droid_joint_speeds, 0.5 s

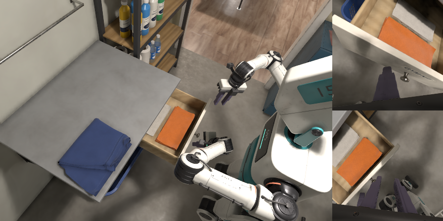R joints 71 62 -58 133 -90 104 -56, 351 -237 263, 10 3 -99, -82 -56 -10, 34. L joints 90 6 -123 121 -140 68 -13, 367 -36 91, 45 -21 -87, 46 -77 43, 0. Torso joints 334. Base. Camera 392 564 1201, 16 -53 -83, -88 -45 12

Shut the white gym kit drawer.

[0.00, 0.00, 0.00, 0.00, 0.00, 0.00, 0.00, 0.74, 0.00, 0.00, 0.00, -0.01, 0.01, -0.01, -0.01, 1.00, 0.000, 0.000, 0.000, 0.000]
